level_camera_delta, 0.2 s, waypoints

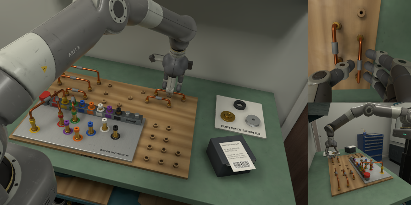R 136 696 897, 1 100 5, 20 -5 98, 20, tips 0 -23 176, 30 21 178, 0 21 178, -30 21 178. Base. Camera 758, 6 65 75, 100 -9 0

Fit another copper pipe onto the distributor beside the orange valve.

R501504500500500500501t500500500i500500500m500500500r500500500
